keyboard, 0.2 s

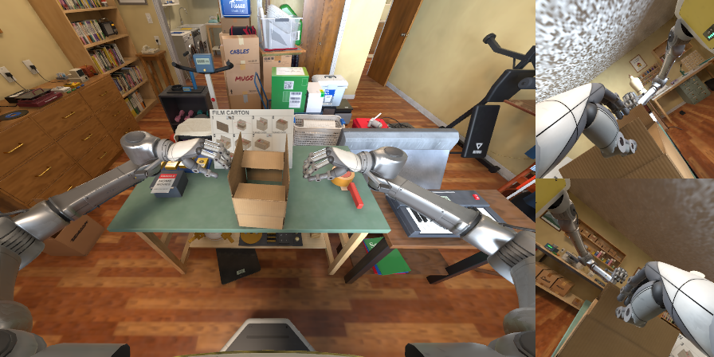R 131 397 396, -76 65 2, -64 -76 2, 9, tips 16 38 134, 25 63 136, 6 63 135, -11 64 131. L -147 377 401, 71 71 -3, -70 71 2, 49, tips 13 -18 134, 25 -84 135, 7 -84 135, -12 -84 131. Base. Head 0 46. Camera 1466, 0 72 70, 100 0 0

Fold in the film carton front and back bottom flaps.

R> a4 f1 L> d3 f1
